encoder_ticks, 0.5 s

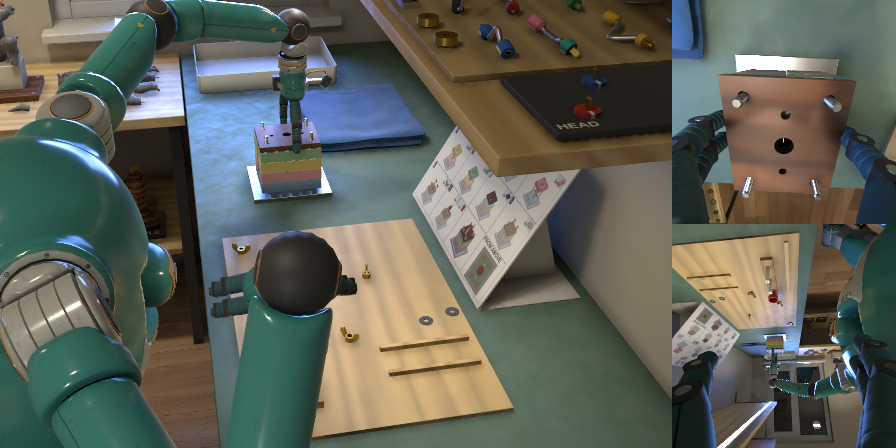R joints 41 67 39 128 132 -102 -105, 302 -243 332, 8 76 -64, -100 10 -1, 126, tips 0 -75 146, 12 74 147, -12 74 147. L joints 112 93 -109 62 -66 78 -107, 488 613 122, -3 1 -100, -7 -100 -1, 105, tips 0 62 146, 12 -60 147, -12 -60 147. Torso joints 415. Base. Camera 173 -983 877, 21 83 -52, 97 -25 0
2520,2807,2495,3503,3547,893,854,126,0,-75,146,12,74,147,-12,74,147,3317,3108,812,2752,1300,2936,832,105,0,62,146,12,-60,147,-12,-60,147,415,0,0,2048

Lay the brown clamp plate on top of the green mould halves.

2520,2807,2495,3503,3547,893,854,126,0,-75,146,12,74,147,-12,74,147,3317,3109,812,2752,1300,2936,832,122,0,70,146,12,-69,147,-12,-69,147,415,0,0,2048
